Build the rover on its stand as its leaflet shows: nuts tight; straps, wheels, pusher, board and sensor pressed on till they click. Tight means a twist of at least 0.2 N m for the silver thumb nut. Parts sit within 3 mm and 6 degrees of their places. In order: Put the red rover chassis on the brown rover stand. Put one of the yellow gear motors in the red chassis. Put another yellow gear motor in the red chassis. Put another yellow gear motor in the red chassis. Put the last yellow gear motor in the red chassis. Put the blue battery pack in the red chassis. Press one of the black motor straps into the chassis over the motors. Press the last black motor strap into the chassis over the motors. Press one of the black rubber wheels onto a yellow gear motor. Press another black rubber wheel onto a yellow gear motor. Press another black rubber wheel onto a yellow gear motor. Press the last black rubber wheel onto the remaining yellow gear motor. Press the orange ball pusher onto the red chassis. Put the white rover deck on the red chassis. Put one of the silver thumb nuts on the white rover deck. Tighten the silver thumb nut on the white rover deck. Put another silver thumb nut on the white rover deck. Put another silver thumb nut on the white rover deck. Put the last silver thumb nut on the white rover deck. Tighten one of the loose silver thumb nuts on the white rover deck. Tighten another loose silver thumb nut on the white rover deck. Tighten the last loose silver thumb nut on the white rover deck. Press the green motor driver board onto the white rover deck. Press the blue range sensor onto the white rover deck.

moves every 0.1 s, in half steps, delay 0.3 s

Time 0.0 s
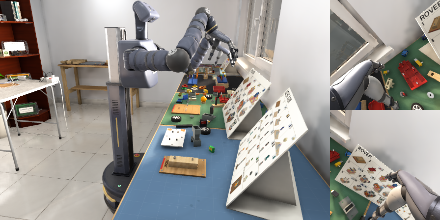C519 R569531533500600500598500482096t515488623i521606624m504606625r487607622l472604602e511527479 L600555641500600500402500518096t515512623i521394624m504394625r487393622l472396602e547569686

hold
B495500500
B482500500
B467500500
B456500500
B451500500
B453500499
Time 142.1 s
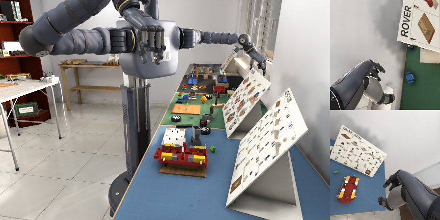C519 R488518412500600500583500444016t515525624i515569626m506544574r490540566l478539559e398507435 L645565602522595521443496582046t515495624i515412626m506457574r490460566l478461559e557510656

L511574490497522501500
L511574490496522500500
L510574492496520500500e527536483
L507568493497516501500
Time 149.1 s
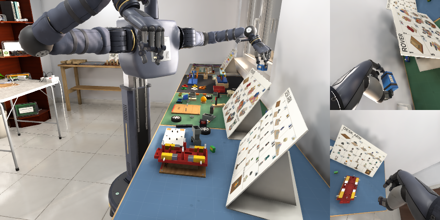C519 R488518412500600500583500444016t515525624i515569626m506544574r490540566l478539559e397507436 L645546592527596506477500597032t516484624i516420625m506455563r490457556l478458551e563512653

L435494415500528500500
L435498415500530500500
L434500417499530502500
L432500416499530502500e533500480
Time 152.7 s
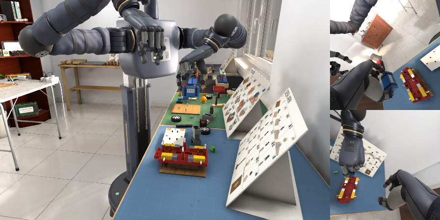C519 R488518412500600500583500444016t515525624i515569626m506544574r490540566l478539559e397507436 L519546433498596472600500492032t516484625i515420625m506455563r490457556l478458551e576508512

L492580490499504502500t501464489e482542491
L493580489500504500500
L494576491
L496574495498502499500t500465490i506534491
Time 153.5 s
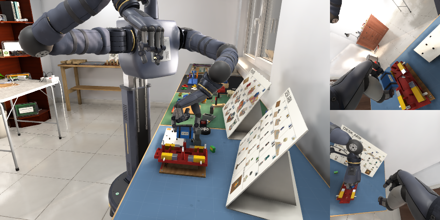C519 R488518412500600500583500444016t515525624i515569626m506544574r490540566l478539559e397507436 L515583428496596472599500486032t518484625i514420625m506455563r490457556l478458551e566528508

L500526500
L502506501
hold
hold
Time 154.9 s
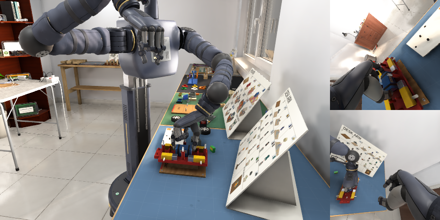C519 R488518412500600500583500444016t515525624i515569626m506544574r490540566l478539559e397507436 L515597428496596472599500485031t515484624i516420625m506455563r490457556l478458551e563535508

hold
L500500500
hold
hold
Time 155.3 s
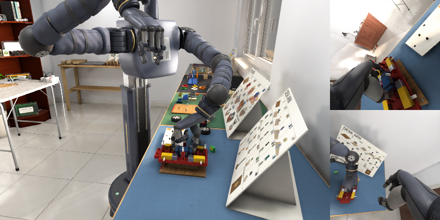C519 R488518412500600500583500444016t515525624i515569626m506544574r490540566l478539559e397507436 L515598428496596472599500485031t515484624i516420625m506455563r490457556l478458551e562536508

Lt503473494i502527495
Lt501491499i500509499
Lt500501500i500499500
Lt500502500i500498500
Lt500503500i500497500
Lt500504500i500497500
Lt500509500i500493500m500501505r500502504l500501504
Lt500506500i500496500m500502507r500501503l500501503
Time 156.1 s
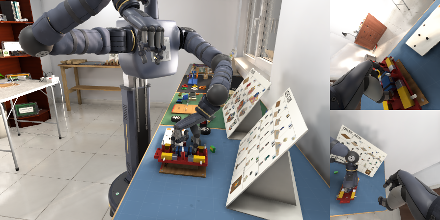C519 R488518412500600500583500444016t515525624i515569626m506544574r490540566l478539559e397507436 L515598428496596472599500486036t515487625i516417626m506455563r490457556l478458551e562536508

Lt500503500i499500500m500502507r500502507l501502505
Lm500500506r500501504l500500503
Lm500500504r500500504l500500503
Lm500499503r500500502l500500503
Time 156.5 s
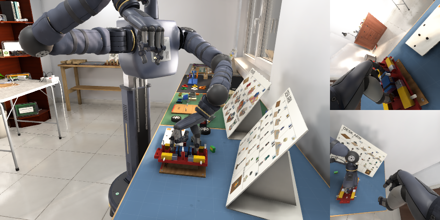C519 R488518412500600500583500444016t515525624i515569626m506544574r490540566l478539559e397507436 L515598428496596472599500486044t515493625i516411626m506457568r490458559l478459554e562536508

L500496500m500500502r500500502l500500502
L500478500
L500458500r500500502l501501501
L502450501r500501501l501501501
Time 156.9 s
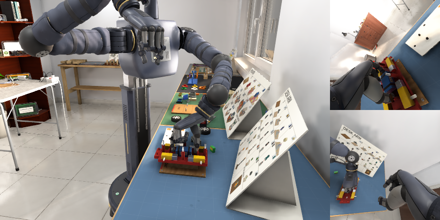C519 R488518412500600500583500444016t515525624i515569626m506544574r490540566l478539559e397507436 L515598428496596472599500486043t515493625i515413626m506456573r490459564l478460558e562536508

L502456501r500501501
L502474501
Le502488497
hold
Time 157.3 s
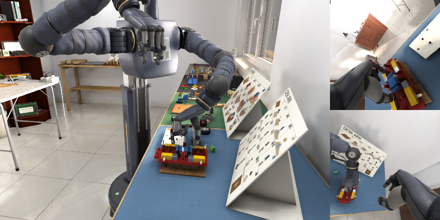C519 R488518412500600500583500444016t515525624i515569626m506544574r490540566l478539559e397507436 L515589428496596471599500486043t515493625i515413626m506457574r490460566l479461559e565531508

hold
hold
hold
hold
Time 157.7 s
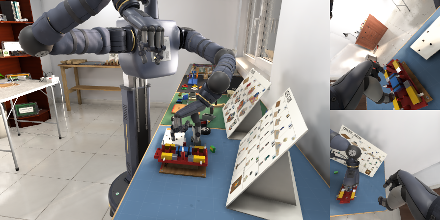C519 R488518412500600500583500444016t515525624i515569626m506544574r490540566l478539559e397507436 L515588428496596472599500486043t515493625i515413626m506457574r490460566l479461559e566530508

L501470503t500510500i500490500
L501438506500498500500t500516500i500486500
L505412510500496500500t500514499i500488499
L507398516502496501500i500493499e533444508
L507390516502496501500e530436509
L507392516502494501500e526440511
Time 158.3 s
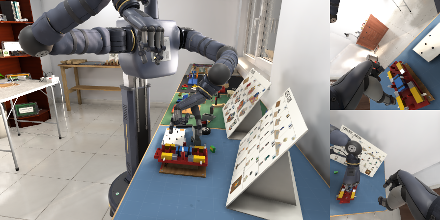C519 R488518412500600500583500444016t515525624i515569626m506544574r490540566l478539559e397507436 L515579429496596472599500487062t515506625i515401626m506457574r490460566l479461559e568527508

L508394517502494501500e523440512
L511396523501492498500
L523410542503486499500
L535426561502480501500
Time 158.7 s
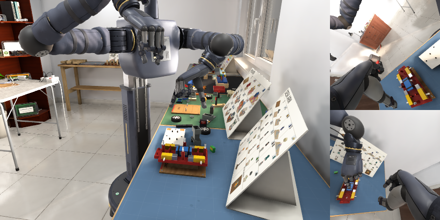C519 R488518412500600500583500444016t515525624i515569626m506544574r490540566l478539559e397507436 L517555432497596472600500491066t515509624i515399625m506457574r490460566l479461559e575514510

L548456579502474501500
L555480590504468500500e577472592
L556494593504468500500e572476601
L556498593503468502500e563482604
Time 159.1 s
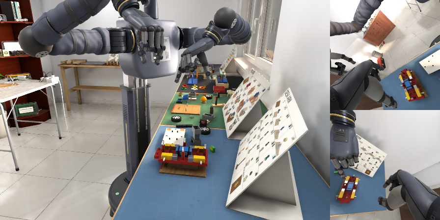C519 R488518412500600500583500444016t515525624i515569626m506544574r490540566l478539559e397507436 L525536445502596473600500506066t515509624i515399625m506457574r490460566l479461559e588501523

L556500593503468502500
L556500593506468501500
L556500593504468500500
L556500593503468502500
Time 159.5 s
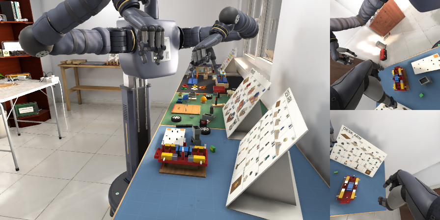C519 R488518412500600500583500444016t515525624i515569626m506544574r490540566l478539559e397507436 L537535466507597476595500531066t515509624i515399625m506457574r490460566l479461559e603497546

L556500593503468502500e517496621
L556500593504468500500e508496625
L556500593504468500500e498504626
L556500593505468503500
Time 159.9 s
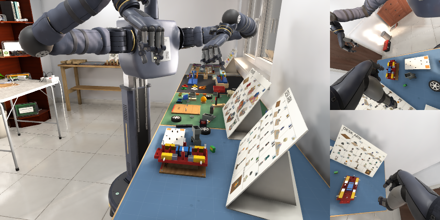C519 R488518412500600500583500444016t515525624i515569626m506544574r490540566l478539559e397507436 L548536484511597480586501551066t515509624i515399625m506457574r490460566l479461559e608497565

L556500593505468503500
L556500593503468502500
L553498593503466502500
L552498595503466502500
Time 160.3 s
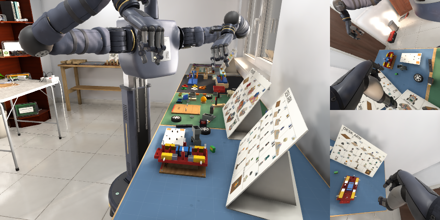C519 R488518412500600500583500444016t515525624i515569626m506544574r490540566l478539559e397507436 L561536504513598485571501570066t515509624i515399625m506457574r490460566l479461559e608498593

L552500595503468502500
L555500595503468502500
L554500596503466502500e413540592
L551500597503466502500
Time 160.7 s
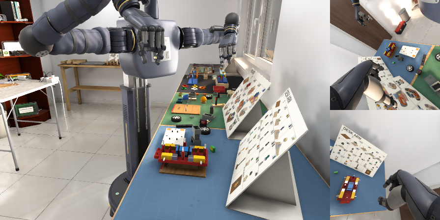C519 R488518412500600500583500444016t515525624i515569626m506544574r490540566l478539559e397507436 L573535525515598490551501586066t515509624i515399625m506457574r490460566l479461559e598505621

L549498596502466504500
L551498597502466504500
L551500597501466503500e412534544
L545500591502468501500e424532533
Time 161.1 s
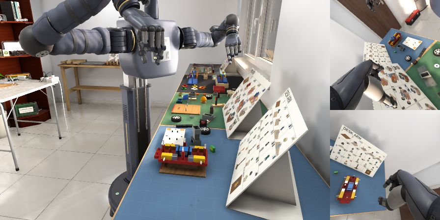C519 R488518412500600500583500444016t515525624i515569626m506544574r490540566l478539559e397507436 L584536547514599495527501596066t515509624i515399625m506457574r490460566l479461559e579513643

L528500557502480501500
L511498521
L504498500
hold
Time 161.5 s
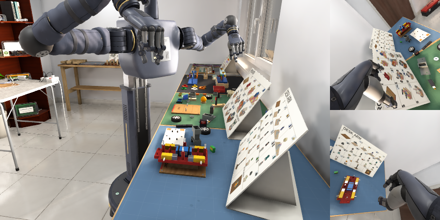C519 R488518412500600500583500444016t515525624i515569626m506544574r490540566l478539559e397507435 L594536567513599499502501600066t515509624i515399625m506457574r490460566l479461559e557521654

hold
hold
L519500542502486501500
L539500585501470503500
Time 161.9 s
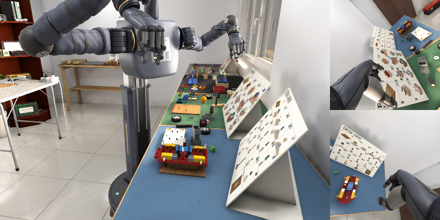C519 R488518412500600500583500444016t515525624i515569626m506544574r490540566l478539559e397507435 L594536567513599499502500600066t515509624i515399625m506457574r490460566l479461559e558521654

L545500603498464503500e435520514
L542500603498464503500e445518509
L540500602501464503500e454510507
L542500601501464503500
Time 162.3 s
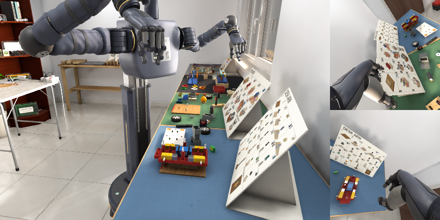C519 R488518412500600500583500444016t515525624i515569626m506544574r490540566l478539559e398507435 L600536579511599501488500599066t515509624i515399625m506457574r490460566l479461559e551522656

L542500601501464503500
L540500602501464503500
L538500603501464503500e480500502
L538500603499464502500
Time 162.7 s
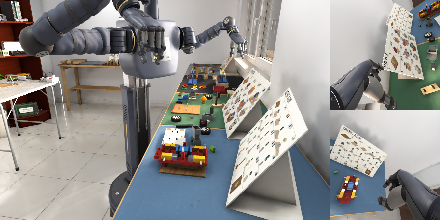C519 R488518412500600500583500444016t515525624i515569626m506544574r490540566l478539559e397507436 L609536602508600502461501592066t515509624i515399625m506457574r490460566l479461559e540525658

L538498603499464502500
L538498603499464502500
L538500603499464502500
L539500601499464502500
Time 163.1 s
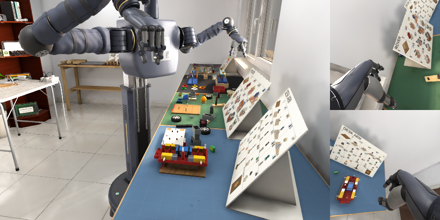C519 R488518412500600500583500444016t515525624i515569626m506544574r490540566l478539559e397507436 L617536625505600503438501578066t515509624i515399625m506457574r490460566l479461559e535525659

L540500602499464502500
L540500602499464502500
L538510598499464502500
L537526593499466502500
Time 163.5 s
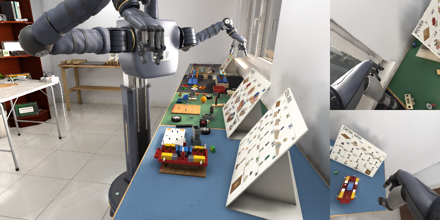C519 R488518412500600500583500444016t515525624i515569626m506544574r490540566l478539559e397507436 L626536650502600502417500555066t515509624i515399625m506457574r490460566l479461559e536520660

L529552574500474500500e519516495
L521576553501482498500
L516590531501488498500
L510596518500492500500
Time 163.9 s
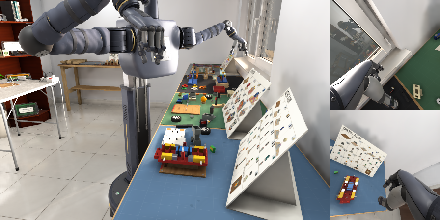C519 R488518412500600500583500444016t515525624i515569626m506544574r490540566l478539559e397507436 L634542670500600500406500534066t515509624i515399625m506457574r490460566l479461559e541519659

L505598510
L504596509501496498500
L505596510501496498500
L506598509
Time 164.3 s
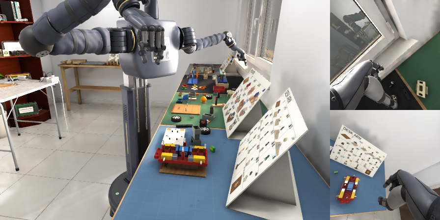C519 R488518412500600500583500444016t515525624i515569626m506544574r490540566l478539559e397507435 L636560675499600500404500528066t515509624i515399625m506457574r490460566l479461559e541526658

L506598509500496500500
L505596510
L504590509500496500500
L503584507
